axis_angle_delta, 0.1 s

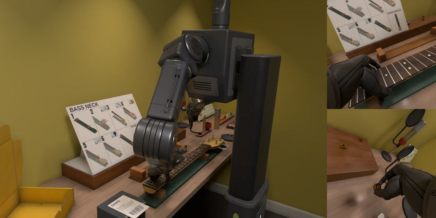R 379 -419 55, 1 0 -100, 66 -75 1, 6, tips 14 26 105, 13 51 105, 6 38 53, -9 36 47, -18 35 43. L 198 126 5, 2 -44 -90, -100 -5 0, 34, tips 12 -8 105, 13 -71 105, 5 -38 53, -8 -36 47, -18 -35 43. Base. Camera -350 892 525, 56 -79 -24, -81 -59 3

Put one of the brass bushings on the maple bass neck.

right position: -7.2 -1.9 -0.1; rotation: -0.07 0.24 0.97 2.1; gripper: 0.0; thumb: 0.1 1.2 -0.3; index: 0.2 -1.2 -0.4; middle: 0.0 0.0 0.0; ring: 0.0 -0.1 0.0; little: 0.1 -0.1 0.1
left position: 0.0 0.0 0.0; rotation: 0.36 -0.23 -0.91 0.1; gripper: 1.9; thumb: 0.0 -1.5 -0.1; index: 0.1 1.5 -0.1; middle: 0.0 0.0 0.0; ring: 0.0 0.0 0.0; little: 0.0 0.0 0.0
base: 0.0 0.0 0.0
